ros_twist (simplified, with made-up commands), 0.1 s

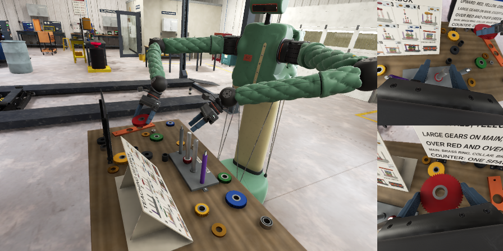R 906 -209 948, 57 0 -82, 2 -100 1, 97. L 837 92 994, 58 -46 -68, -62 -79 0, 48. Base. Camera 1469 635 1395, -67 -60 -43, -69 72 6

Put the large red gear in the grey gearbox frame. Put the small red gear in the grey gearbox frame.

right_twist: {linear: {x: -0.016, y: 0.202, z: 0.114}, angular: {x: 0.00, y: 0.03, z: -0.52}}
right_gripper: {position: 0.085}
left_twist: {linear: {x: 0.107, y: 0.209, z: 0.016}, angular: {x: 0.03, y: 0.08, z: 0.26}}
left_gripper: {position: 0.074}
cmd_vel: {linear: {x: 0.000, y: 0.000}, angular: {z: 0.00}}
